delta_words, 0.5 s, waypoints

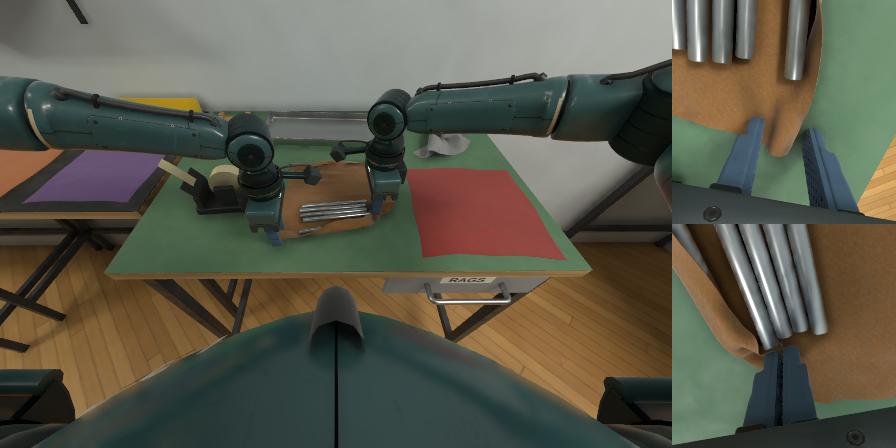R 88 389 375, 1 100 -1, -6 1 100, 2. L -121 394 307, 0 100 1, 4 1 -100, 32. Base. Head 0 50. Camera 1227, 0 77 64, 100 0 0

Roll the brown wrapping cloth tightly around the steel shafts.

R right 0 close 2 L down 4 E501500
